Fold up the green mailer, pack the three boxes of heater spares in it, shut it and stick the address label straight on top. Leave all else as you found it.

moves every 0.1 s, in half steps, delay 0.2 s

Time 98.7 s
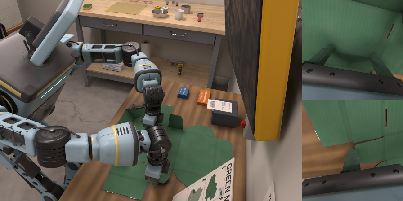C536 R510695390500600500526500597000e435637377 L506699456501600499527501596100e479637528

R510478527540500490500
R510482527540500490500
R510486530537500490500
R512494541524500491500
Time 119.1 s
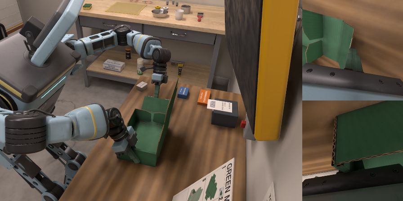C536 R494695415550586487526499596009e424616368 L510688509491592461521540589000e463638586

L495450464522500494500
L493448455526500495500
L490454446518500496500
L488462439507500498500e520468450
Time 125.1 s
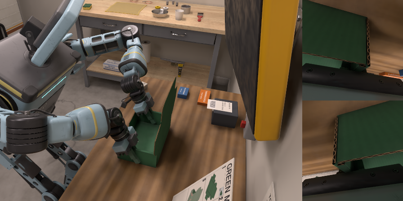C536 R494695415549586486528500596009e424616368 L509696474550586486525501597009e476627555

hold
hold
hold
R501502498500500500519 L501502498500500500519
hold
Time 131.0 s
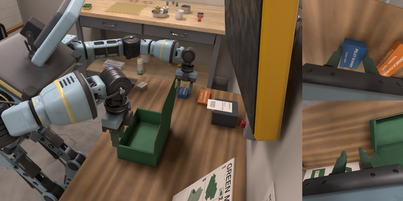C536 R479645392500600500526500596032e410604360 L548698537495598480596500473052e476643563

L500500500500500500497
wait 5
L497498500
hold
hold
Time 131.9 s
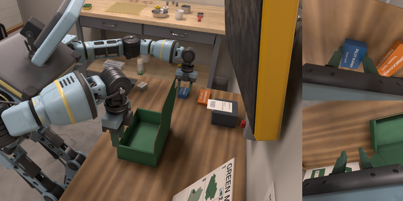C536 R479645392500600500526500596032e410604360 L548698537495598480596500473049e476643563

hold
L500470500e501480498
L498436499e497464500
L492404491e495450504
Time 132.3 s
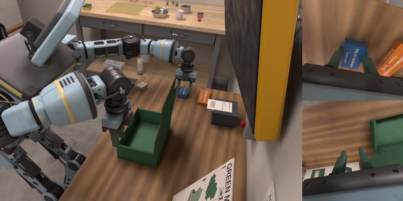C536 R479645392500600500526500596032e410604360 L548698537495598480596500473049e475643563

L480396483500496500500
L465422469500482500500
L451458459500468500500
L443474453500462500500
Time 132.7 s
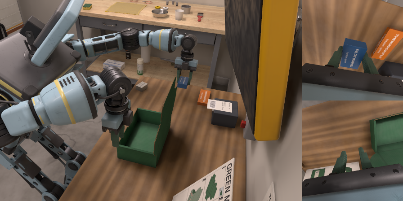C536 R479645392500600500526500596032e410604360 L545678535496598480597499476049e474634565

L431478442498458499500
L418482427498452499500e473486543
L413484416500448500500e482482524
L416486408499446502500e492476504
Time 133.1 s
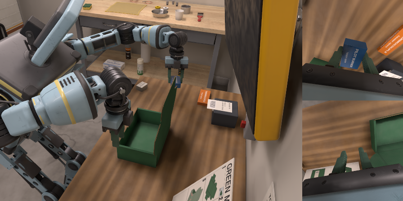C536 R479645392500600500526500596032e410604360 L531672523502598480600499505049e469631576

L430490396497446500500e508474476
L446498388497446500500e520476453
L458498379500444500500e530474425
L463500378500444500500e531472411
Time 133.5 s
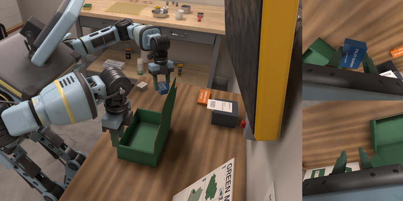C536 R479645392500600500526500596032e410604360 L515670503510598481590499543049e467626577

L466500378498446499500e528470399
L468500379498446499500e521474394
L476504378498446499500e516480380
L488510379497446500500e509484370
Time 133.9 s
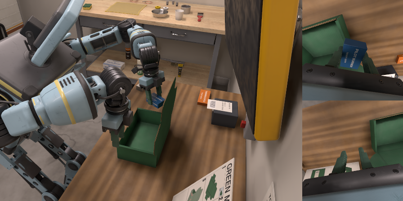C536 R479645392500600500526500596032e410604360 L507670476516598487566499575049e473620559

L504514394498452499500
L516516415498460499500
L517514450498476499500
L510504483498490499500
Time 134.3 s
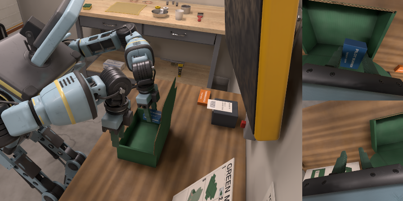C536 R479645392500600500526500596032e410604360 L506672452520598494534499594049e475616532

hold
hold
L499500502
hold
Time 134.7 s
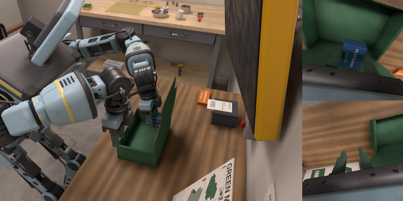C536 R479645392500600500526500596032e410604360 L508673448521598495526500597049e475618524

L500516500
L503556500
L504588498
L501594498e510542493
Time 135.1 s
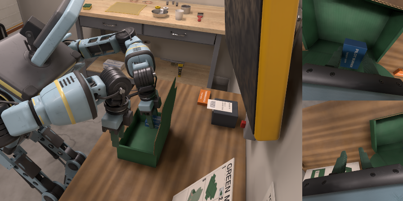C536 R479645392500600500526500596032e410604360 L508676448521598495526500597049e475619524

L498578499e508534493
L498556499e504524498
L500534500500500500510
hold
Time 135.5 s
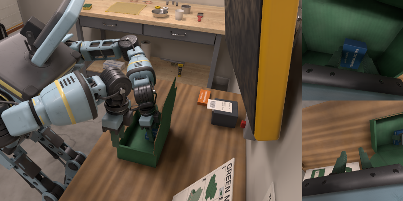C536 R479645392500600500526500596032e410604360 L508694448521598495526500597049e477627523

L500502500
hold
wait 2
L494462505500490500500
L486420509500478500500
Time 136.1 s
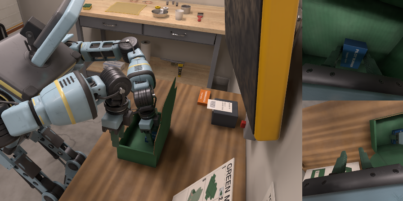C536 R479645392500600500526500596032e410604360 L508697448521598495526499597059e478629523

L480394513498468499500e486436509
L478396523500466500500e484436515
L482416554500464500500e488448543
L485446588500462500500e491460573
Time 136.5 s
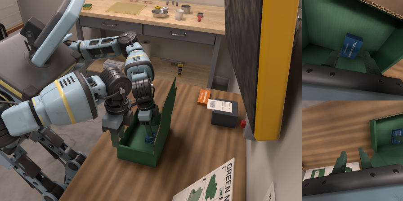C536 R479645392500600500526500596032e410604360 L505683449521598497512500599059e476621525

L488472610500462500500e493476594
L489488619500464500500e489486602
L491496620502466501500e484490603
L491496620500466503500e478496603
